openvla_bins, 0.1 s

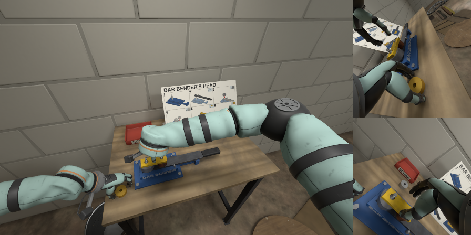R -93 142 522, 0 79 61, -26 -59 76, 46, tips 13 10 105, 18 69 105, 4 69 105. L -209 278 509, -1 79 61, -71 42 -56, 52, tips 13 -7 105, 18 -72 106, 3 -72 105. Base. Camera 549, 0 -79 -61

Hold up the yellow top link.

128 133 133 128 128 128 145 128 128 128 128 128 128 128 128 128 128 128 128 128 128 128 166 128 128 128 128 128 128 128 128 128 128 128 128
